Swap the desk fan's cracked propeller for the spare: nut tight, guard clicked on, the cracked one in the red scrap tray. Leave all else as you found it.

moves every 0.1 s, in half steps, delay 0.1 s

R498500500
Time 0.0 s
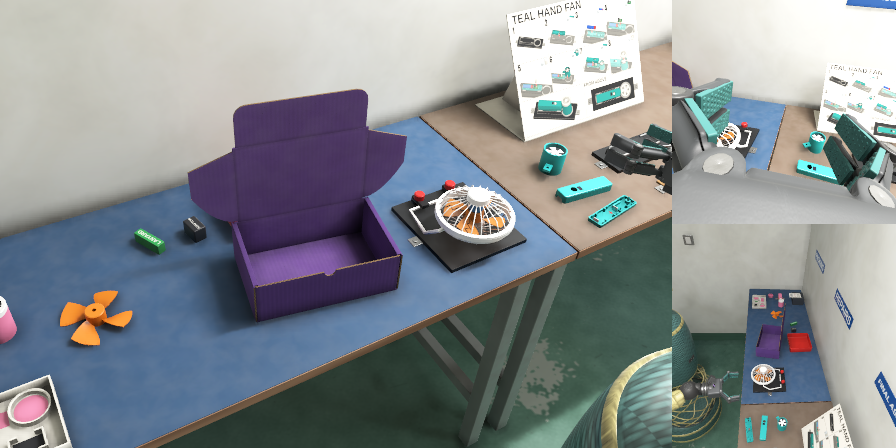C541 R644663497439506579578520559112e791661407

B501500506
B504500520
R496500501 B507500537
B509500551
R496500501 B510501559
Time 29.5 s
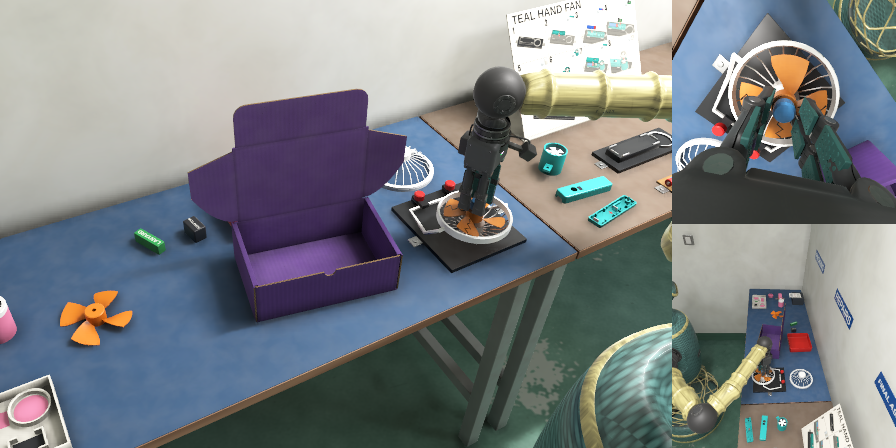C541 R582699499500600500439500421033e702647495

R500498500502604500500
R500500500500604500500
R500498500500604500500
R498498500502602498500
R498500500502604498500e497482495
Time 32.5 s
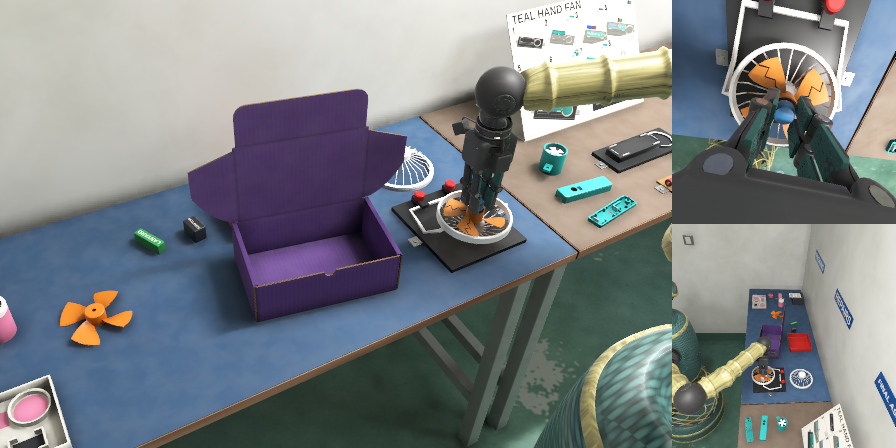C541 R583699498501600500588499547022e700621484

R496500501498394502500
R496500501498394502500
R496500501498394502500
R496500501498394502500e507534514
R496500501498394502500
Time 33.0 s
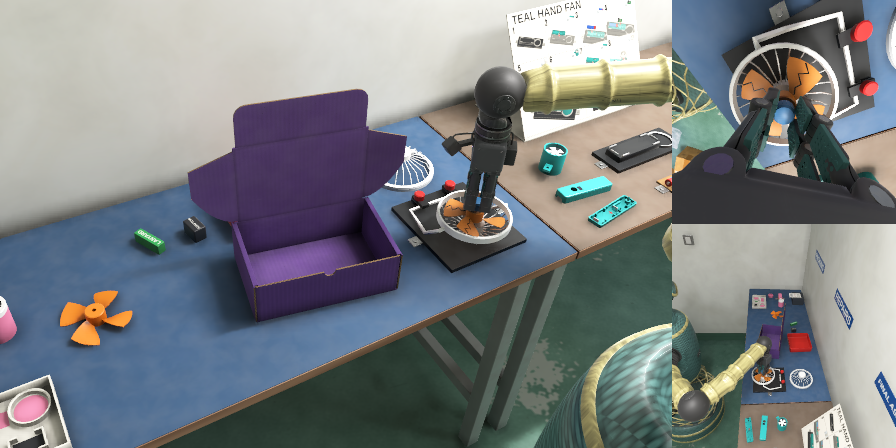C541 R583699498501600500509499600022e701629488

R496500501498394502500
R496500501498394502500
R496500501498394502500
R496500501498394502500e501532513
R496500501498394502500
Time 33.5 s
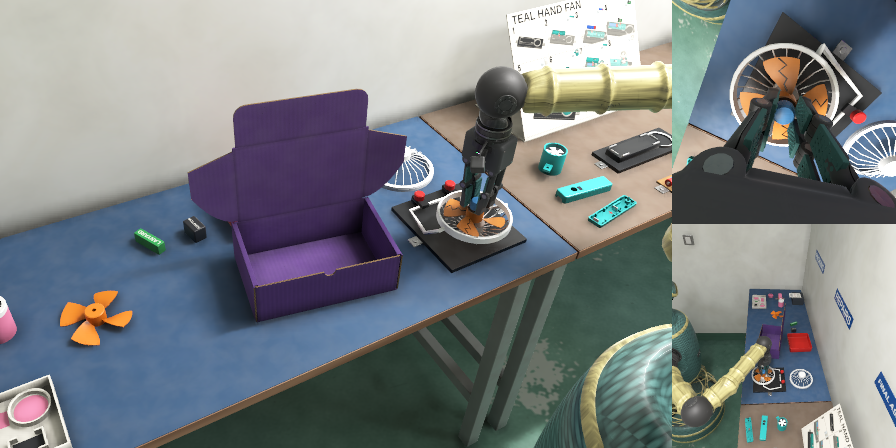C541 R583699498501600500422500562022e702636491

R496500501498394502500
R496500501498394502500
R496500501500394502500
R496500501500392502500e496526509
R496500501500394502500
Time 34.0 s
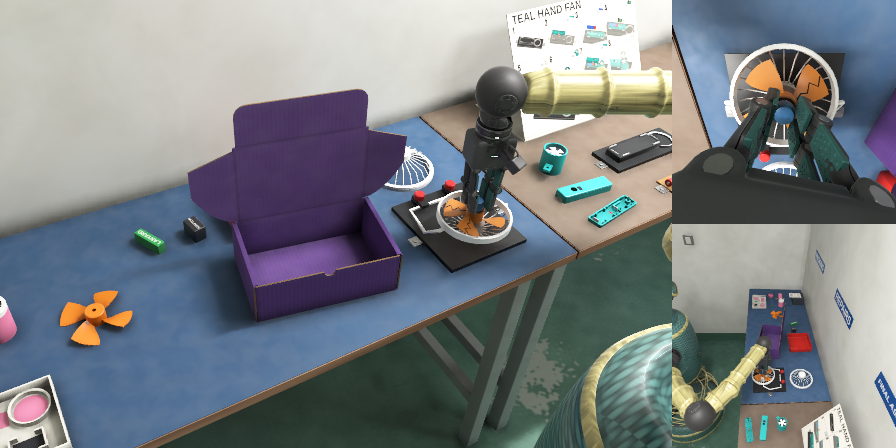C541 R583699498500600500405501468022e703642493

R496500501498396502500
R494500501498394502500
R494500501500406502500
R496500501500424502500e501520506
R496500501500454502500
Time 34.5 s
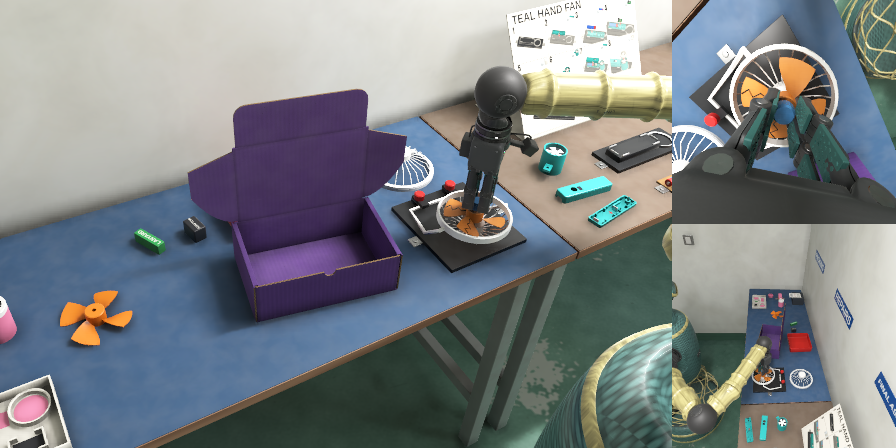C541 R583699498501600500468501405022e702647495

R496500501500482502500
R494500501500494502500
hold
R498500500500500500500
hold
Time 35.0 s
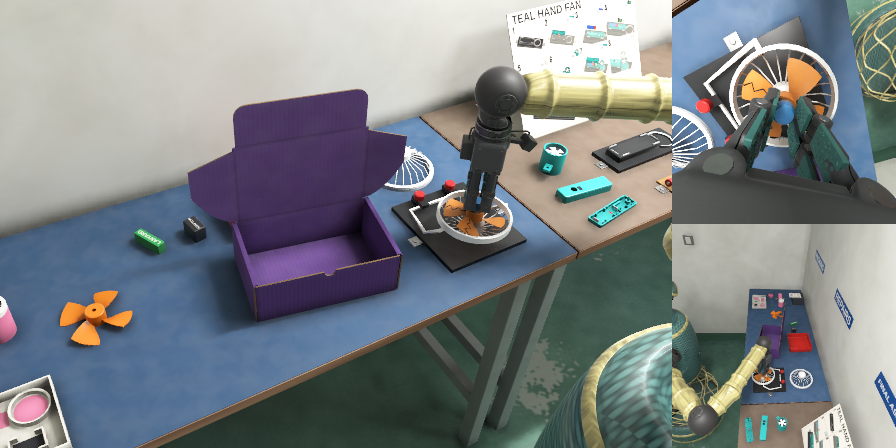C541 R583699498501600500481500402022e702649495

hold
hold
R498500500500500500500
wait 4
R496500499500518502511
R496500501500544502500
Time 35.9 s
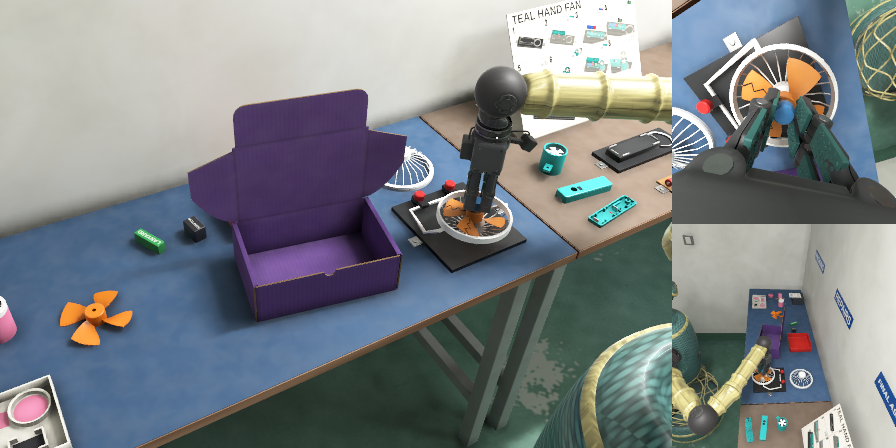C541 R583699498501600500478500402022e702649495

R496500501500572500500
R496500501502592500500
R496500501502600500500
R496500501502600500500e499486496
R498498500502600500500
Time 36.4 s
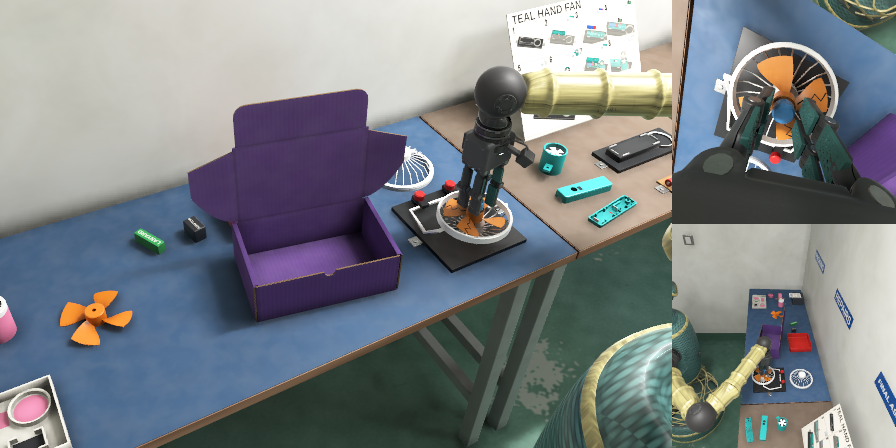C541 R582699498500600500416500446033e703645494

R500498498500602500500
R500498498500600500500
R500500500502600500500e501484494
R500500500502600500500
R500498500500600500500
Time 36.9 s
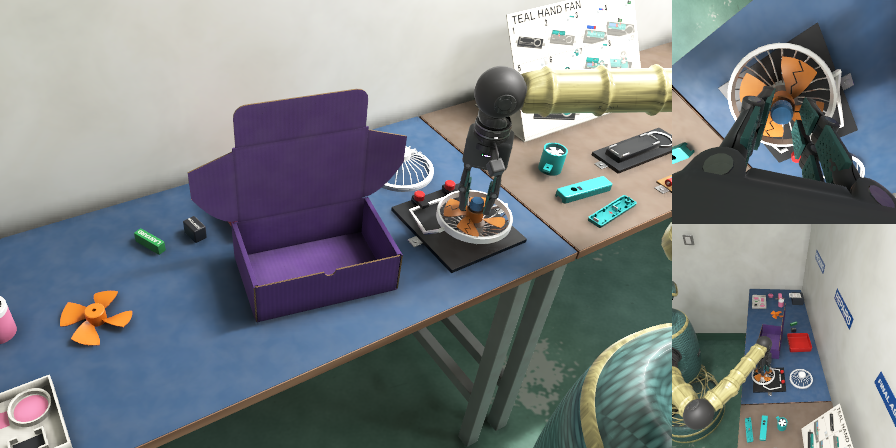C541 R583699498500600500408500538033e703640492

R498498500500602500500
R498498500500602498500
R500500498500600498500e500480492
R500500500502600500500
R500500500502600500500
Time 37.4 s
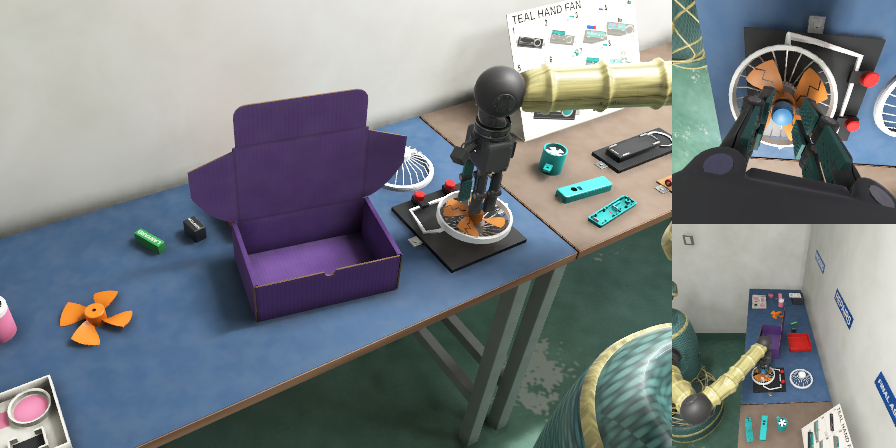C541 R582699498500600500479500598033e702633490

R500498500500602500500
R498498498500600500500e496478491
R500498498502600498500
R500500500502602498500
R498498500502604500500
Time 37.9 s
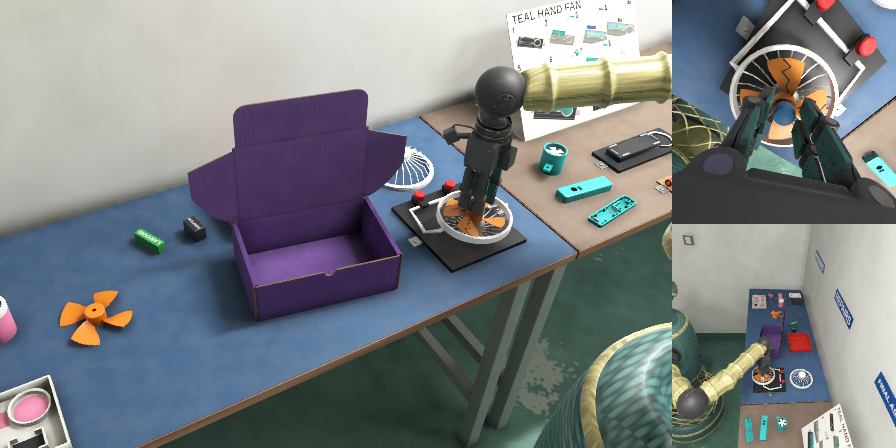C541 R583699498500600500569500572033e701626487

R500498500500604500500e495474487
R500500500500604500500
R500500500502602500500
R498498498502582500500
R498498498500552500484
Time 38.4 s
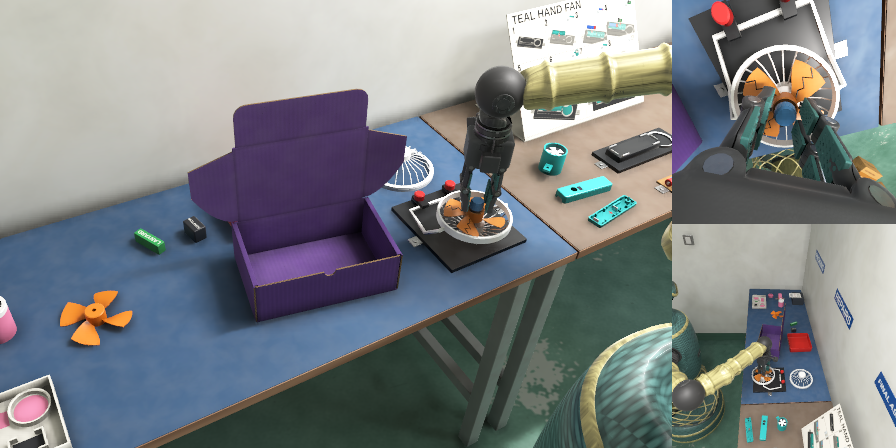C541 R583699498500600500599500484033e699618482

R500500500500504500500
R500500500500458500500e506520512
R496500501500422500500
R496500501500402500500
R496500501500394500500
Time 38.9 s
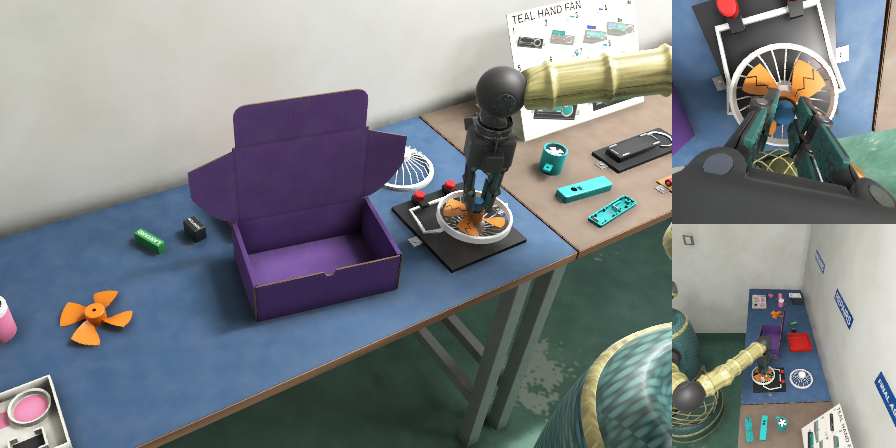C541 R583699498500600500599500510023e700619483

R496500501498392502500e508538518
R496500501498394502500
R496500501500396502500
R496500501500396502500
R496500501498396502500e505534513
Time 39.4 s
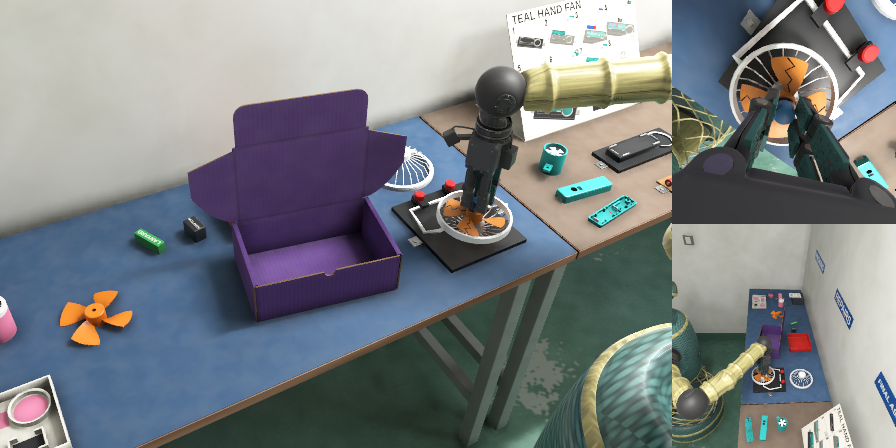C541 R583699498501600500546499589022e701627487

R496500501498396502500
R496500501498396502500
R496500501498398502500
R496500501498398502500
R496500501498396502500e501530513
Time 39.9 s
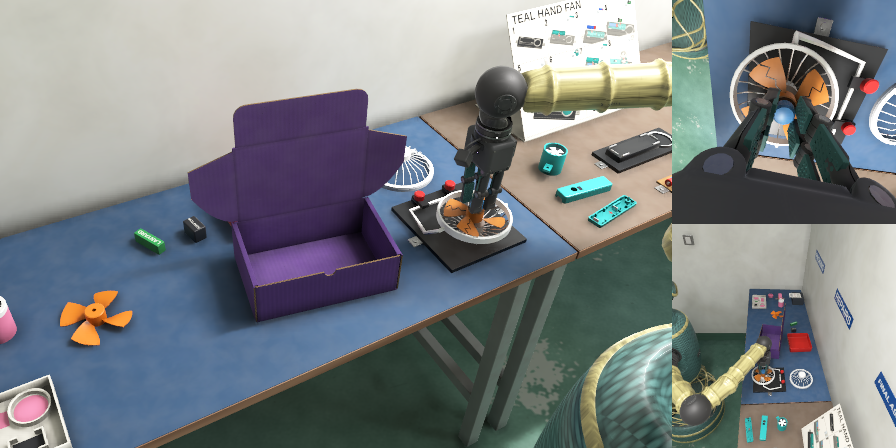C541 R583699498501600500453500588022e702634490

R496500501498396502500
R496500501498396502500
R496500501500396502500
R496500501500396502500
R496500501500398502500e500524508
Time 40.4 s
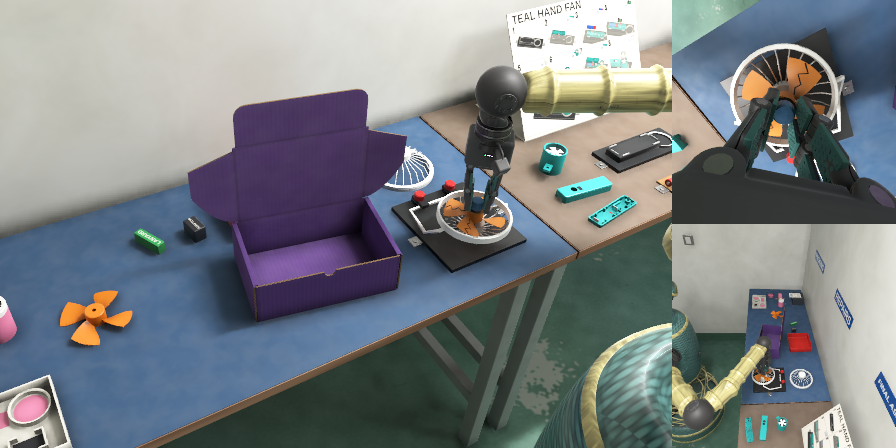C541 R583699498500600500401500511022e703640492

R496498501500396502500
R496498501500398502500
R496496501498398502500e498524508
R494496501498396502500
R494496501500402502500
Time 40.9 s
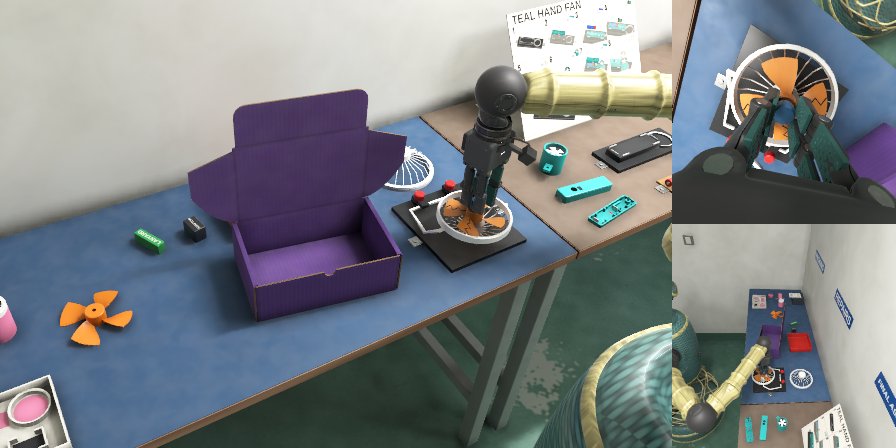C541 R583699498501600500435501424022e703646494

R496494501500422502500
R496494501500446502500
R496496501500472502500
R496498499500490502500
hold
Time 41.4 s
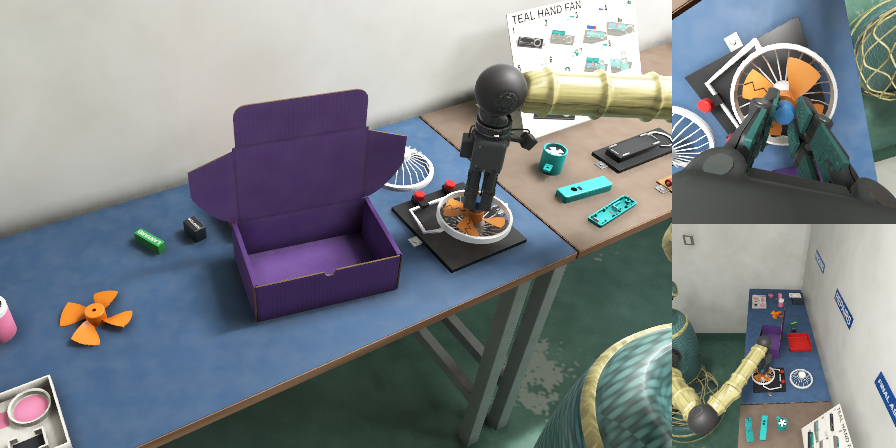C541 R583698498501600500481500402022e702648495

hold
R497472505500512500500
R496450518500528500500
R500458547502556500500e498488498
R503482575502584500500
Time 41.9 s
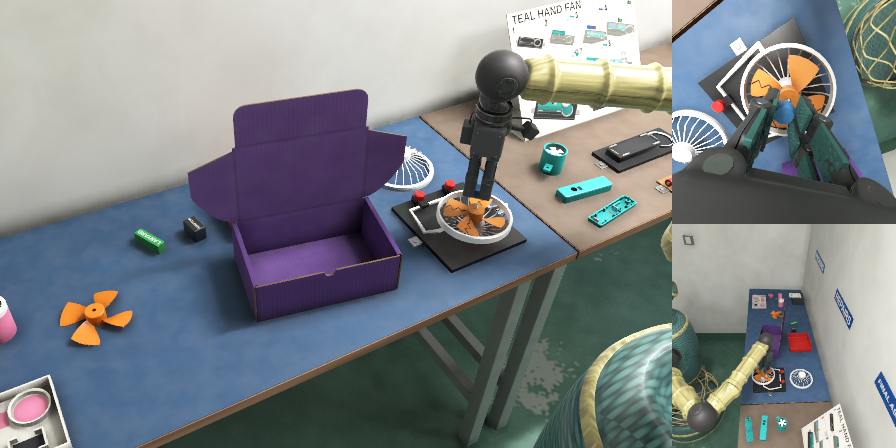C541 R582691501500600500466500406022e702645494

R504504589502598500500
R503512587502604498500
R504518583502606498500
R504522581502608500500
R503526579504606501500e487502505
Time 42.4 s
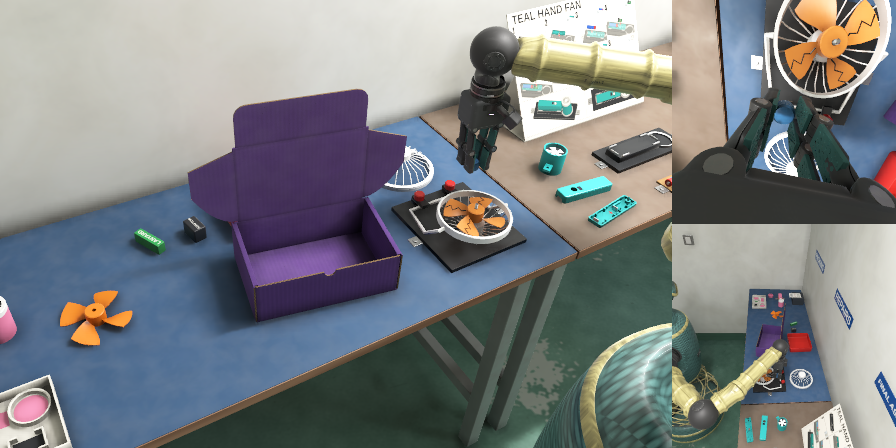C541 R584694525500600499403500475022e700644495

R503528577504606499500e482506508
R503532577502608498500
R503534577502606500500
R503542577502606498500
R502550574502604498500
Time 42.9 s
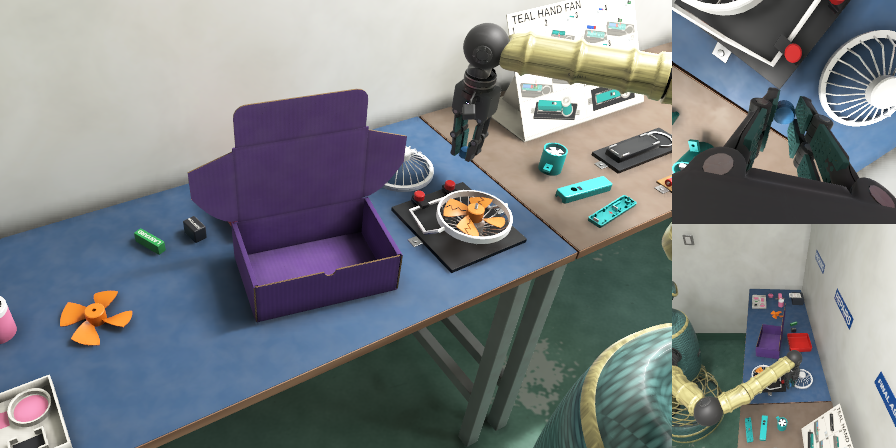C541 R585702547500600499428501570022e694644496

R502560564502596498500
R501566548504582501500
R501554525504550501500
R499538506502516500521
R498520498
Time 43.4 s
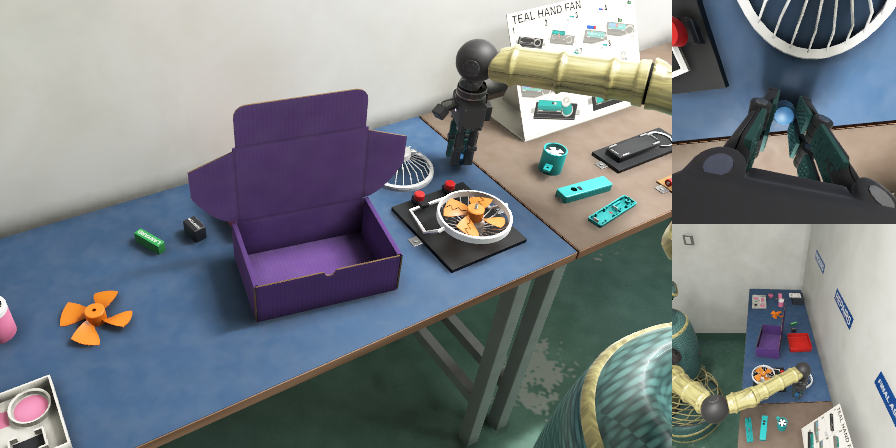C541 R585718560500600500491500600022e688647499

hold
hold
hold
hold
R501468496502502500500
R501438488505504503504
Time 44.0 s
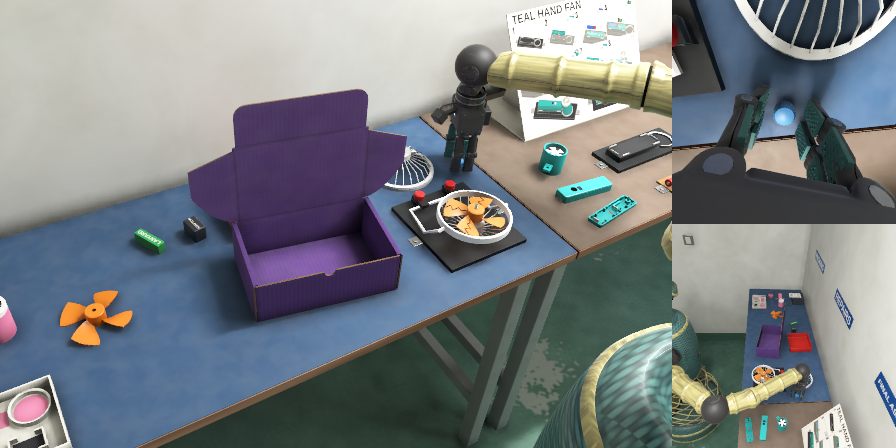C541 R585719560500600500490500599044e688648499

R508424457515510514500e565480476
R515428424523516524510
R525436401523520532500
R523446390522522538509
R522456386516522545500
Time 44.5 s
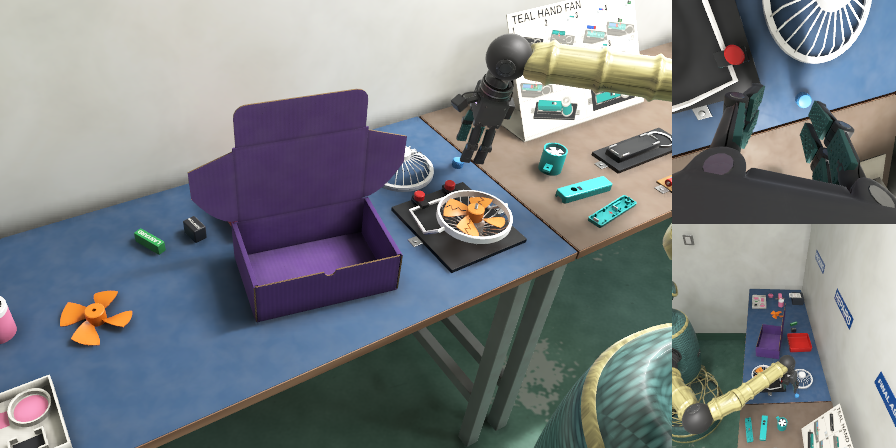C541 R588701545484597517503484599057e709643491

R525462383511520550508
R523466380504518552500
R517468379498514555500
R511476381492510554500
R505486388487508546500
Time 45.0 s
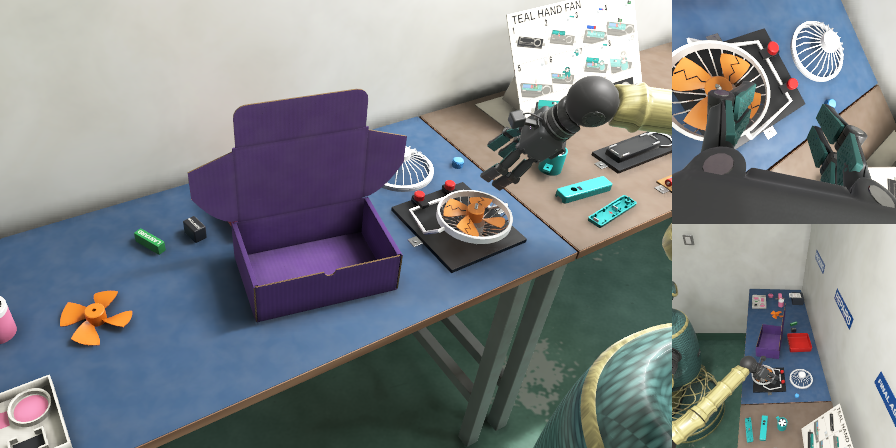C541 R595690513447579532530482594075e743655473

R490500420488504534500
R477512456490500524500
R482512481
hold
R498500498500500502500
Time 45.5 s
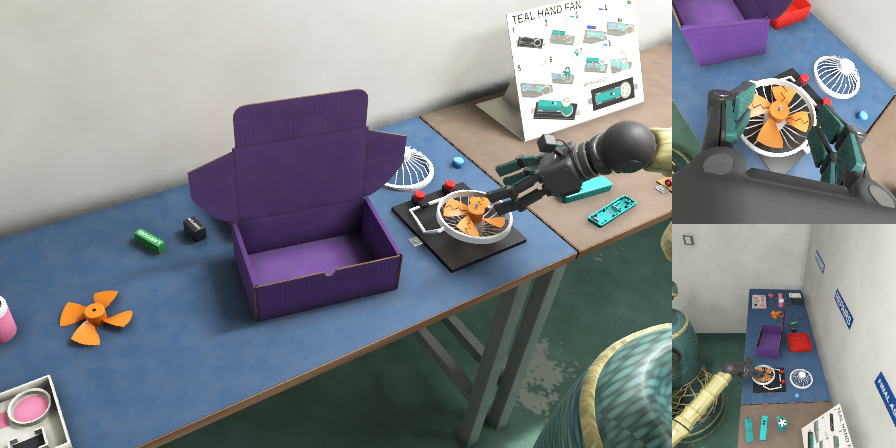C541 R593690494428563529537500593075e753664466

hold
hold
R480516508500500498484
R462530516500500498476e468492534
R457536519500500500500
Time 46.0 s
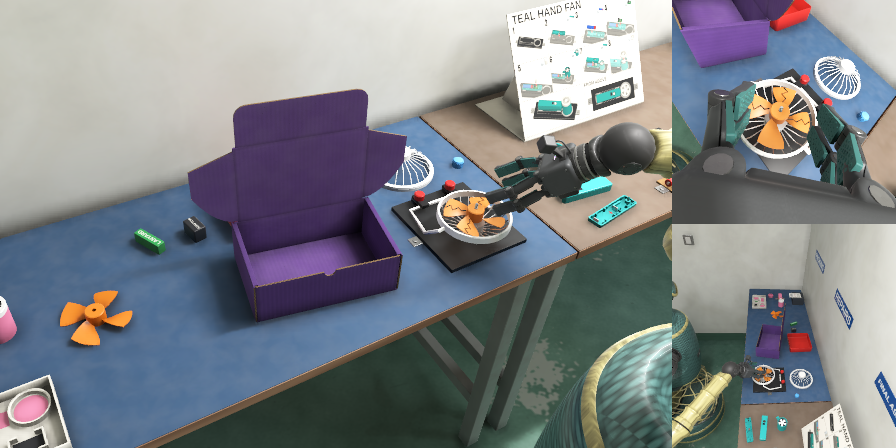C541 R591691495428563529537500593070e752663467

R464532514
R473522508
R482514506
R491506502
hold
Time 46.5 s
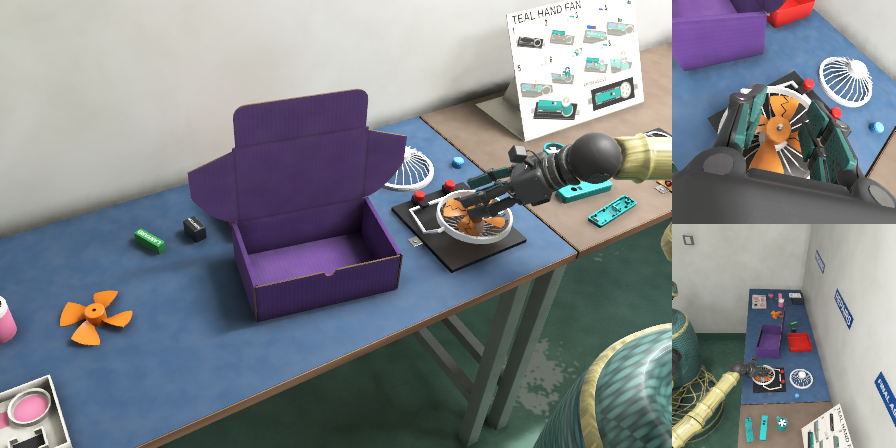C541 R582699498428563528537500593051e744662474

hold
R500498500500500500460
R500500500500500500460
R500500500500500500460
R500500500500500500465
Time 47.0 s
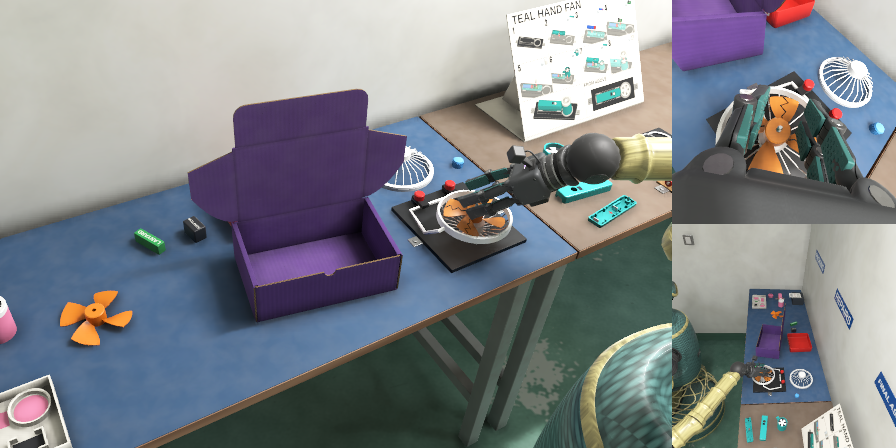C541 R582699499428563528537500593034e744662474

hold
hold
R498478500
R498456500
R498446500
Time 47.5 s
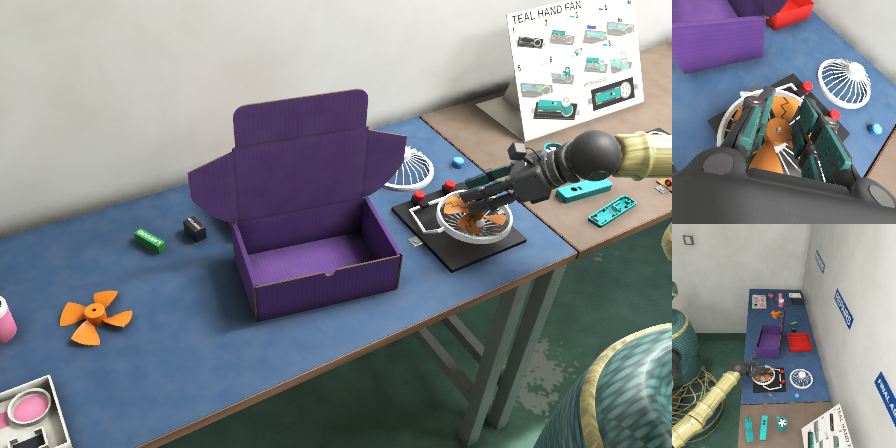C541 R582696499427563528537500593032e744661474

R496446507500498500500
R484444533500492500500
R468444558500486500500
R450448575500484500500
R437454580502482500500e433478544
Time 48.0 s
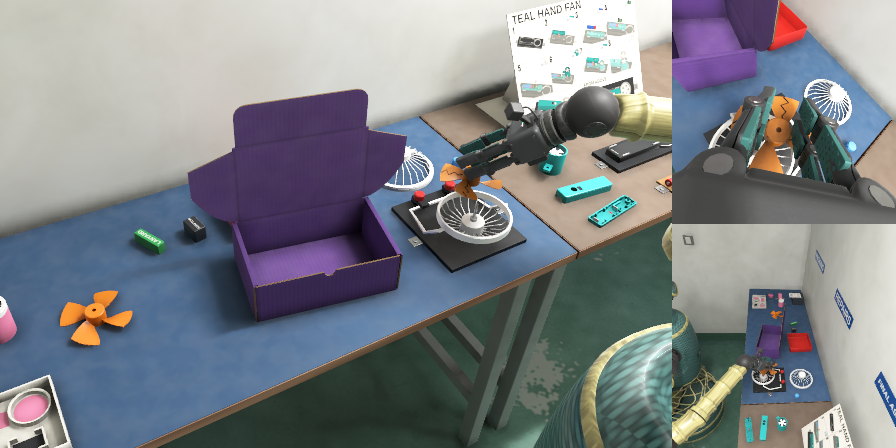C541 R577681508426563523529500596032e740655476

R423464579502480500500
R411472574500478502500
R403480564502478502500
R397488555502478500500
R392496543502478500500
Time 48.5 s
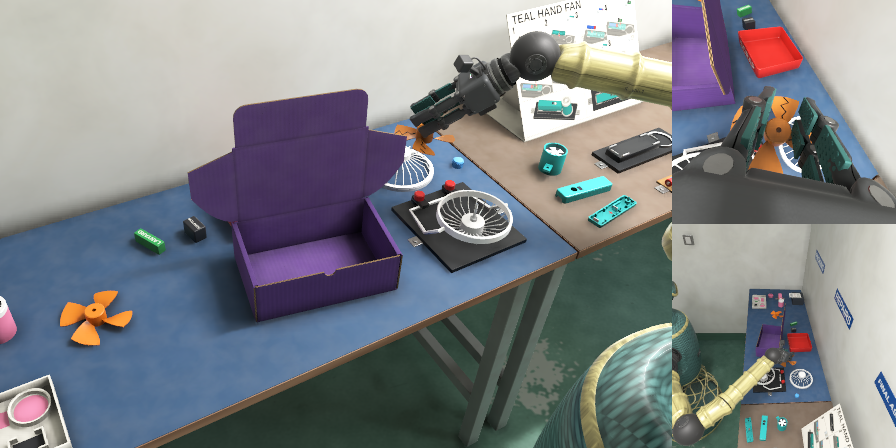C541 R554672528423563507509500600032e716649489

R386502533502478502500
R384510523500478502500
R382518512500478500500
R383526500502478500500
R384532488502478500500
